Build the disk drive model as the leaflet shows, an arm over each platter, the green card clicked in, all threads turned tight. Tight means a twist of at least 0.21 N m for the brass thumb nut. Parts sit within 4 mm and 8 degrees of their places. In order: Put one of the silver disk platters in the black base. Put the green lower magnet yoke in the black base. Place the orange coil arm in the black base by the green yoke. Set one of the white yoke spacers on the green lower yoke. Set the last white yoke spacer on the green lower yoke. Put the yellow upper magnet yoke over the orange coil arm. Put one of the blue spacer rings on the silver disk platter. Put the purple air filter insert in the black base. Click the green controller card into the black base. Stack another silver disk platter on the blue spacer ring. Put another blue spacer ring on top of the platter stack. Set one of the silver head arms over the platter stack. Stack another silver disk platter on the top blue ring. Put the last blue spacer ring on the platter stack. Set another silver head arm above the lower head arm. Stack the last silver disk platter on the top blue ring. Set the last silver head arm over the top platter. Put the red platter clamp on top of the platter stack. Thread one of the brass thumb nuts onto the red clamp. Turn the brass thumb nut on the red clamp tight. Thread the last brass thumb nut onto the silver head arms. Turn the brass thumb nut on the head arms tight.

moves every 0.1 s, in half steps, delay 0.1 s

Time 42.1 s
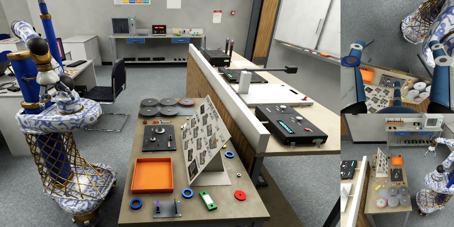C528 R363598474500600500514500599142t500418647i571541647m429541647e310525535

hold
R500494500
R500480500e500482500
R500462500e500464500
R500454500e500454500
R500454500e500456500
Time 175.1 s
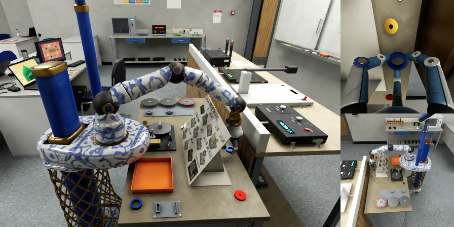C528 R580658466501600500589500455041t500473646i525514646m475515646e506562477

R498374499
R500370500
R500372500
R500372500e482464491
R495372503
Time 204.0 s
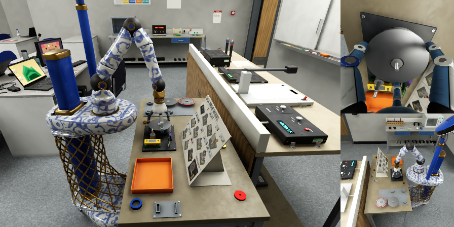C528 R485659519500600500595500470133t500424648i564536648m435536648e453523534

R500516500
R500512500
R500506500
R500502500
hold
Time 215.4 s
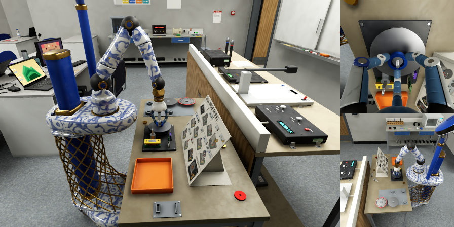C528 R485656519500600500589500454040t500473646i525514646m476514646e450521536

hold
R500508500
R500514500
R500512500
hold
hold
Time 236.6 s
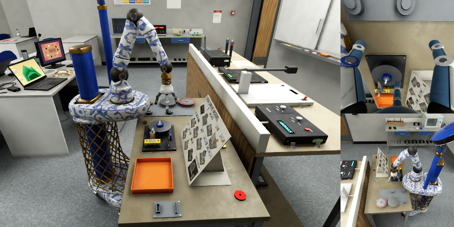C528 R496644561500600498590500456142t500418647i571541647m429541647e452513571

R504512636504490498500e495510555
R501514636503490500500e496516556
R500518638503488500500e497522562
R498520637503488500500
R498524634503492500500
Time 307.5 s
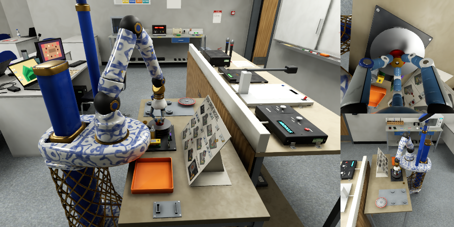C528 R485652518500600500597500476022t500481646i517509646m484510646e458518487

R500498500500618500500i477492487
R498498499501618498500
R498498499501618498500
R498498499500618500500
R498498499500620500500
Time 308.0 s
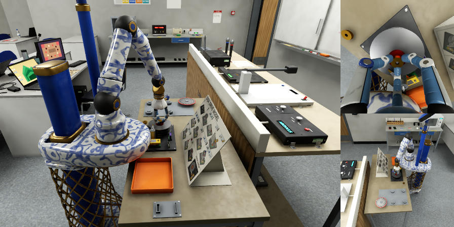C528 R485652518500600500526500404022t500481646i517509646m484510646e452519492

R498498499500618500500
R498498499500616500500
R498498499500618500500
R498498499500610500500
R498498499500572500500
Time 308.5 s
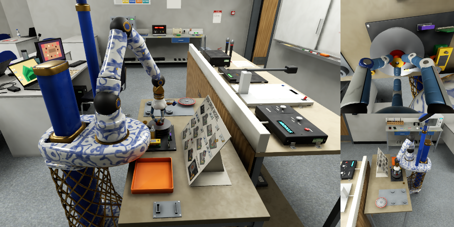C528 R485652518500600500430500429022t500481646i517509646m483510646e445521498

R497498500500528500500
hold
Rt500514493i479493489m520488488
Rt500512495i483494492m516491491
R498496499500496500500t500504499i494498498m506497498
R498498499500494500500t500499500i501500500m499500500
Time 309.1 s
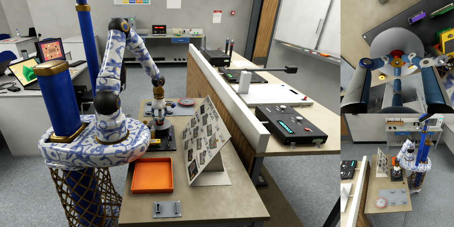C528 R485652518500600500421500438023t500480646i517510646m483510646e444521498

R498498499500490500500i501501500
R499498502500480500500t500499499i501501499m499501499
R500498500500444500500t500499499i501501499m499501499
R500500500500408500500t500497500i503502500m497502500
R500500500500390500500t500497500i503501500
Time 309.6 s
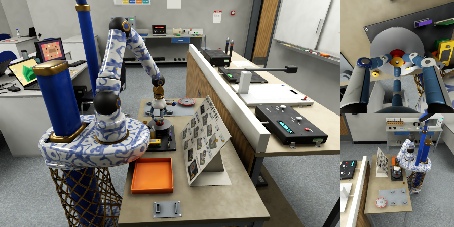C528 R485652518500600500451500413029t500477646i520511646m481511646e446520496

R500500500498384499500t500498500i502501500
R500498500498384499500t500498500i501501500m498501500
R501498498500384500500
R501500498500386500500i501501501
R500500500500386500500
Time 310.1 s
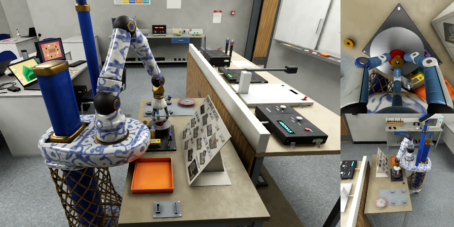C528 R485652518500600500551500414035t500474646i522513646m478513646e453519490

R500498500500386500500
R500498500499386502500
R500500500499384502500
R500500500500386500500m499500501
R501500498500386500500
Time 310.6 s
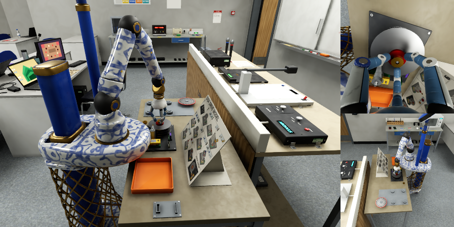C528 R485652518500600500600500499036t500474646i523513647m478513646e459518485

R500500500500384500500
R500500500500386500500
R500500500500384500500
R498500499498386499500
R500500500498384499500
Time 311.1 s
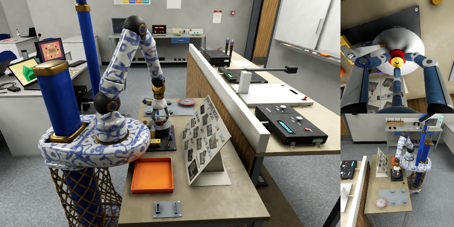C528 R485652518500600500550500586037t500474646i523513647m477513647e466519481

R500500500500386500500
R500500500499386502500
R500500500497384500500
R500500500498384499500
R500500500500386500500
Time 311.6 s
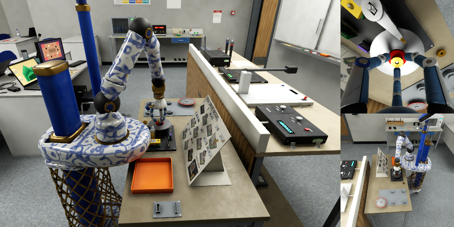C528 R485652518500600499450501587037t500474646i523513647m477513647e472520475

R498500499500388500500
R500500500500384500500
R500500500500384500500
R501500498500384500500
R501500498500386500500e525512479
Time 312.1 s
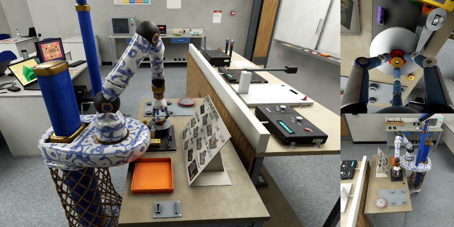C528 R485652518500600500400500491037t500474646i523513647m477513647e480524469

R498500499500386500500
R497500500498386499500
R500500500498384499500
R500500500500384500500
R500500500500384500500
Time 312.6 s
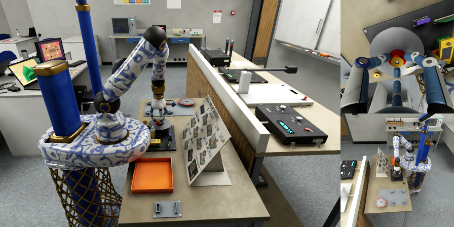C528 R485652518500600500448500414037t500474646i523513647m477513647e488528463

R501500498500392500500
R501500498500432500500
hold
hold
hold
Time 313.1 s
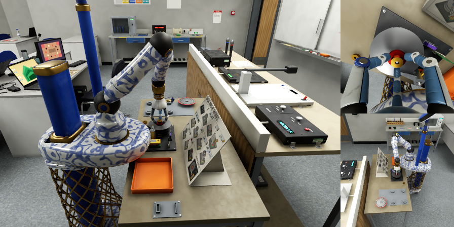C528 R485652518500600500497500400037t500474646i523513647m477513647e492532459

Rt500502501i497498500m504499500
R500500500500504500500t500504501i495497500m505497500
R500498500500506500500m505497500
R500498500500506500500t500506500i495497500m505497500
R500500500500506500500t500506500i495497500m505497500
R500500500500508500500t500502499i498499499m502499499
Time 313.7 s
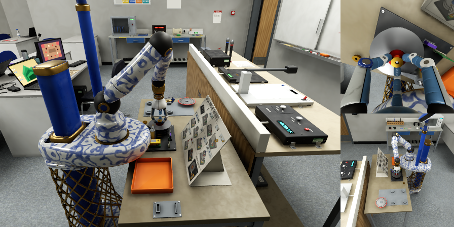C528 R485651518500600500493500400026t500479647i518510647m482510647e492532460

R500500500500514500500t500508496i490494495m510494495
R500500500500520500500t500514493i481490489m519489489
R500500500500530500500t500519490i476487485m524486485
R500498500500546500500t500518491m523486485
R498498499500574500500i477489486
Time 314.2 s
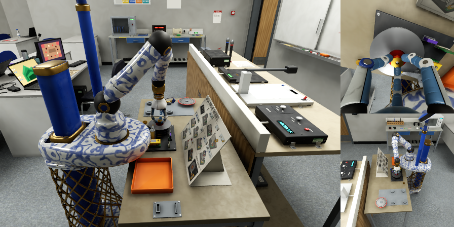C528 R485652518500600500469500405022t500481646i517508646m484510647e490530461

R498498499500600500500t500512494i483493491m516489490
R500498500500612500500i481493490m516488490
R500498500500614500500t500515493i479492489m518487489
R500498500501616498500t500517492i477491487m521486487
R499498502501616498500i476490486m522486485
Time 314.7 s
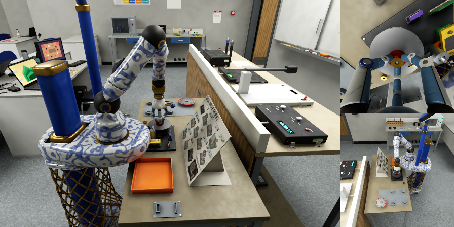C528 R485652518500600500408500462022t500481646i517509646m483510646e482524468

R499498502502616501500
R500498500502616501500
R500498500500614500500
R500498500500614500500
R500496500500616500500
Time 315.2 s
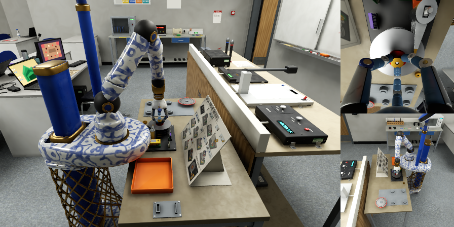C528 R485652518500600500421500561022t500481646i517509646m483510646e474521474

R502496501500614500500
R502498501500614500500
R500498500502614501500
R500496500502616501500
R500496500500614500500i476491487m522485486
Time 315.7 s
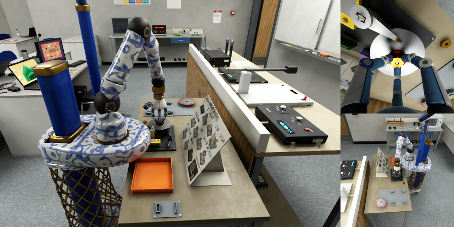C528 R484652518500600500512500599022t500481646i517509646m483510646e468519479

R500498500500616500500
R500496500500616500500
R501496498500614500500
R501498498501614498500
R501496498501614498500
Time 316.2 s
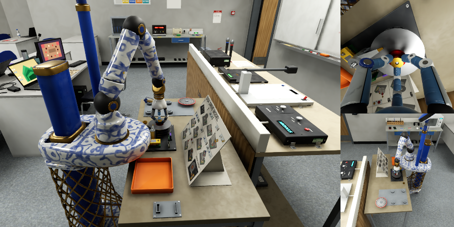C528 R485652518499600500592501540022t500481646i516509646m483510646e461519484

R501496498500616500500
R501498498500616500500
R498496499500614500500i475492486
R498496499500616500500t500512495i481496491m516488491
R498498499500616500500i480496490m517487489
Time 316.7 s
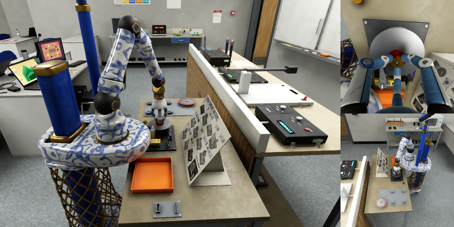C528 R485652518500600500574500433022t500481646i517508646m484511647e455519489

R498498499501614498500t500514493i477495488m519485488
R498498499501612498500t500515493i476494487m519484487
R498498499500600500500t500516492i473493485m521481485
R498498499500586500500i473494485m520480485
R500496500500568500500m518479486
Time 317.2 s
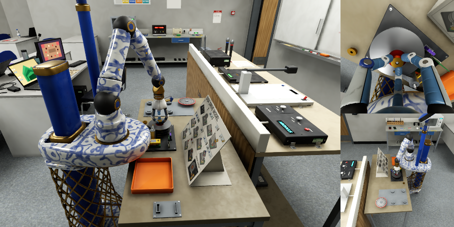C528 R484652518500600500490500400022t500481646i516510646m487513646e449520494

R500496500500552500500t500517492m516479486
R502498501500532500500
Ri476491486m515478486
hold
hold
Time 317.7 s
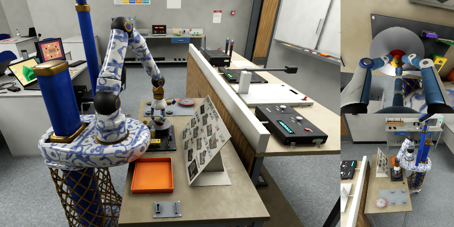C528 R484652518500600500467500406022t500481646i516511646m487513646e448520495

R500496500500540500500m515477486
R500496500500572500500
R500498500500558500500m514476486
hold
hold
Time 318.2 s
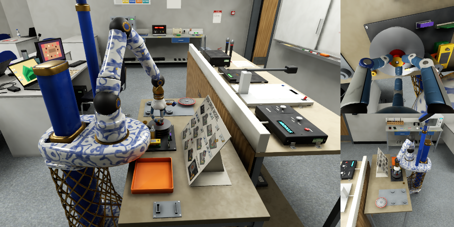C528 R484652518500600500437500423022t500480646i516510646m487512646e445521497

hold
R502496501t500509496i487495494m509488494
R502494501t500499500i499500500m501500500
Ri501500500m499500500
R501494498t500498500i501501500m498500500
R500490500t500498500i501501499m498499499
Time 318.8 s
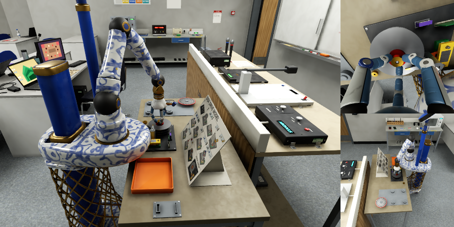C528 R485651518500600500436500423027t500478647i518511647m485515647e445521497

R500486500t500497500i502501499m498500499
R500476500t500495500i505503500m493501499
R498468499m492501500
R498468499m494500501
R500476497
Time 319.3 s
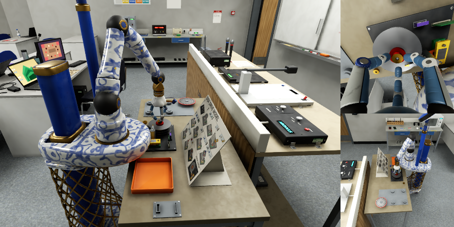C528 R485646518500600500436500423037t500473647i522514646m478515646e442518493

R500486500i501500500m499499500
hold
hold
Ri501500500
B499500500
B491498500
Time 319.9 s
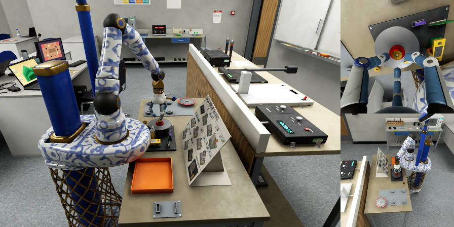C528 R484643518500600500436500423038t500473647i523514646m477514646e441517491

R500500500 B476495500
B461493500
B452492500
B451492500
B458493500
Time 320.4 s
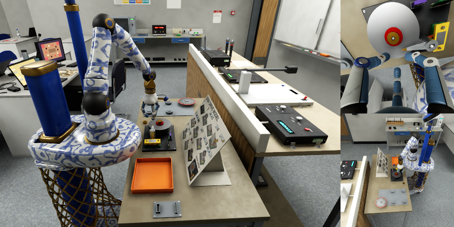C528 R465643518500600500436500423039t500473647i524514647m477514646e422517491

B472495500
hold
hold
hold
hold
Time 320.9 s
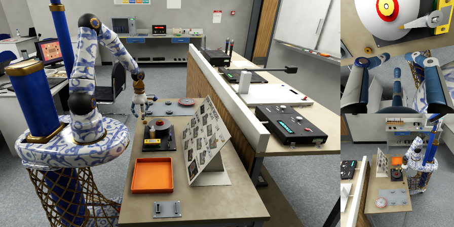C528 R458643517500600500436500423039t500473647i524514647m477514646e415517491

R498504512500492500500t500499500i501500500m499500500
R501508524500480500500
R502510532500456500500
R501510534500434500500
R501510537500418500500
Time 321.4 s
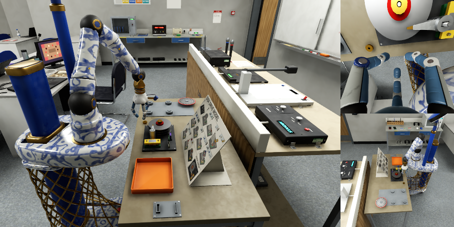C528 R458645523500600500461500408040t500472647i525514647m476514646e417519494

R503512538500408500500
R503512538500406500500
R501510537502406501500
R501512537502406501500
R501512537501408498500
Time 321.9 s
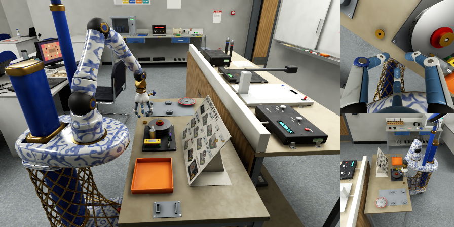C528 R458648532500600499535500406040t500472647i525514647m476514646e423522497

R500514536501406498500
R500514536500406500500
R501516534500408500500
R499520533500408500500
R498522532502408501500
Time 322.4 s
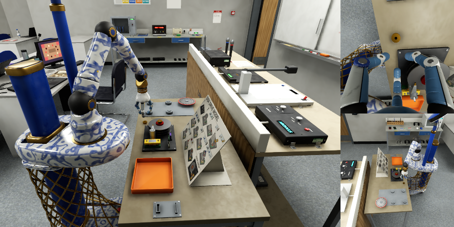C528 R458653543500600499596499472040t500472647i525514647m476514646e430526500

R498524529502410501500
R498526524500418500500
R497528520500432500500
R499528514500456500500
R499526507502476501500
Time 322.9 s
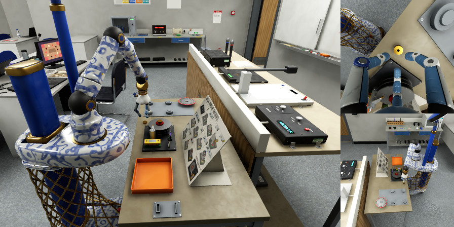C528 R457660548500600499593501537040t500472647i525514647m476514646e437532504

R500514503
hold
R498500499501500498500
hold
R500500500500500500500
